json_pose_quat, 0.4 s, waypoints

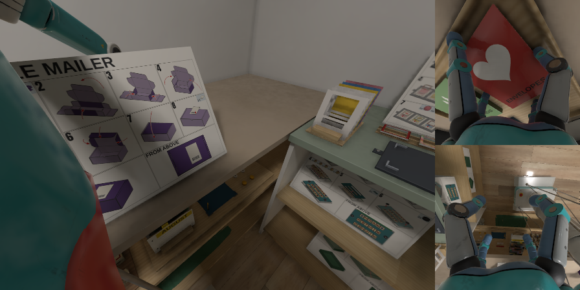R 332 -222 177, 0 1 -100, -71 71 1, 92, tips 0 -53 123, 53 0 123, 0 52 123, -53 0 123. L 291 764 16, 0 2 -100, 99 -16 0, 105, tips 0 60 124, 86 0 117, 0 -59 123, -86 0 117. Base. Head 46 38. Camera 136 61 310, 55 57 -61, 72 -70 0
{"right": {"position": [0.332, -0.222, 0.177], "rotation": [0.000, -0.383, 0.924, 0.005], "gripper": 0.092, "thumb": [0.000, -0.053, 0.123], "index": [0.053, 0.000, 0.123], "middle": [0.000, 0.052, 0.123], "ring": [-0.053, 0.000, 0.123]}, "left": {"position": [0.291, 0.764, 0.016], "rotation": [0.007, -0.760, -0.649, -0.004], "gripper": 0.105, "thumb": [0.000, 0.060, 0.124], "index": [0.086, 0.000, 0.117], "middle": [0.000, -0.059, 0.123], "ring": [-0.086, 0.000, 0.117]}, "base": [0.000, 0.000, 0.000], "head": [0.801, 0.659]}

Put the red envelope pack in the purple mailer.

{"right": {"position": [0.333, -0.222, 0.177], "rotation": [0.001, -0.379, 0.925, 0.004], "gripper": 0.093, "middle": [0.000, 0.053, 0.123]}, "left": {"position": [0.290, 0.762, 0.036], "rotation": [0.006, -0.761, -0.649, -0.003], "gripper": 0.091, "thumb": [0.000, 0.041, 0.124], "index": [0.085, 0.000, 0.118], "middle": [0.000, -0.028, 0.121], "ring": [-0.085, 0.000, 0.118]}, "base": [0.000, 0.000, 0.001]}
